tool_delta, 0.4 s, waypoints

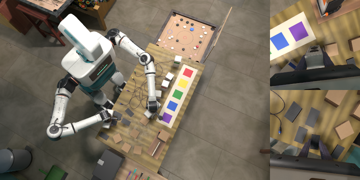R -272 1399 216, 0 100 0, -23 0 -97, 37. L 35 1382 273, 0 100 0, -70 0 -71, 49. Base. Camera 1416, -7 95 32, 100 7 0

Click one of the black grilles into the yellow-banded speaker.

R505493458500499500490 L500500458500500500490 B500500500
